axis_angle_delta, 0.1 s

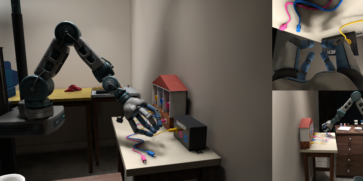R 641 -253 84, 67 -38 -63, 74 39 55, 35, tips 0 -27 157, 27 0 157, 0 27 157, -27 0 157. Base. Camera 515 -1008 371, 7 98 -17, 100 -7 0

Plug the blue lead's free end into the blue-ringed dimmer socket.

position: -1.3 -2.1 -0.4; rotation: 0.11 0.17 -0.98 9.3; gripper: 3.5; thumb: 0.0 0.0 0.0; index: -0.1 0.0 0.0; middle: 0.0 0.0 0.0; ring: 0.0 0.0 0.0
base: 0.0 0.0 0.0
